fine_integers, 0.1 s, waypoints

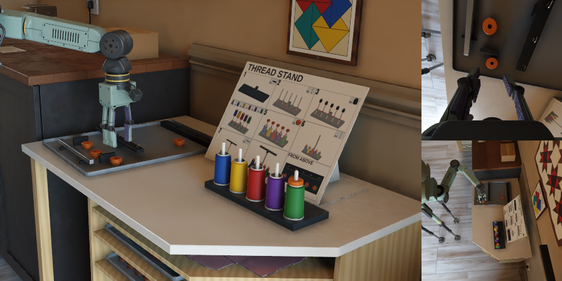R 614 28 85, 0 0 -100, 100 6 0, 48. Base. Camera -231 -1182 538, 67 68 -30, 72 -69 2
61407,2834,8518,21511,22859,-54,4801,0,0,0

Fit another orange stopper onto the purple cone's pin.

61181,4467,6217,21539,22916,9,4802,56,-55,1
